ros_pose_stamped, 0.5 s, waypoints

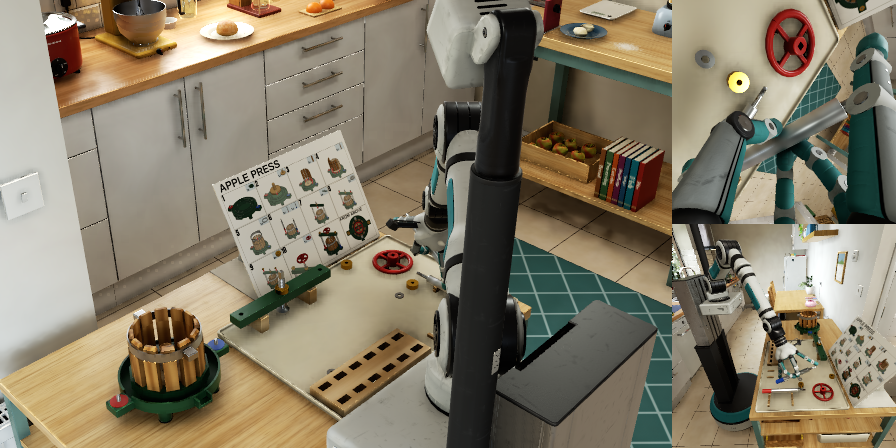R 563 -542 128, 39 -42 -82, -29 -90 33, 15, tips 0 -17 146, 98 -32 141, 8 13 145, -8 13 145, -98 -32 141. Base. Camera -493 864 1251, 60 -61 -52, -72 -70 0
pose: {position: {x: 0.5626, y: -0.5418, z: 0.1279}, orientation: {x: 0.948, y: -0.104, z: 0.228, w: 0.198}}
gripper: {position: 0.0154}
thumb: {thumb_x: 0.0000, thumb_y: -0.0166, thumb_z: 0.1462}
index: {index_x: 0.0984, index_y: -0.0323, index_z: 0.1410}
middle: {middle_x: 0.0075, middle_y: 0.0131, middle_z: 0.1454}
ring: {ring_x: -0.0081, ring_y: 0.0130, ring_z: 0.1453}
little: {little_x: -0.0976, little_y: -0.0316, little_z: 0.1415}
base: {forward: 0.0000, left: 0.0000, turn_left: 0.000}

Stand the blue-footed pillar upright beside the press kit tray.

pose: {position: {x: 0.6056, y: -0.5000, z: 0.1479}, orientation: {x: 0.872, y: -0.161, z: 0.394, w: 0.242}}
gripper: {position: 0.0010}
thumb: {thumb_x: 0.0000, thumb_y: 0.0063, thumb_z: 0.1311}
index: {index_x: 0.0995, index_y: -0.0323, index_z: 0.1400}
middle: {middle_x: 0.0036, middle_y: -0.0060, middle_z: 0.1353}
ring: {ring_x: -0.0024, ring_y: -0.0048, ring_z: 0.1348}
little: {little_x: -0.0913, little_y: -0.0298, little_z: 0.1442}
base: {forward: 0.0004, left: 0.0000, turn_left: -0.001}
